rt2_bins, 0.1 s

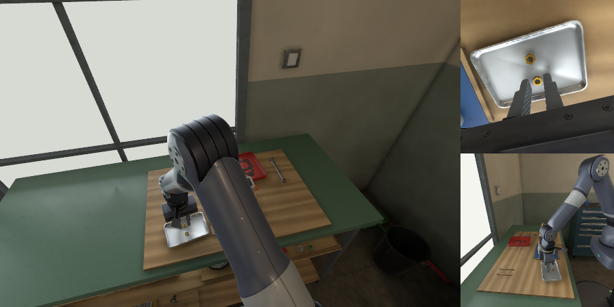R 489 194 36, 0 -1 -100, -17 99 -1, 21. Base. Camera 23 134 757, 73 -18 -65, -24 -97 0

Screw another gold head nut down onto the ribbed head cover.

0 128 128 128 128 128 128 206 128 128 128
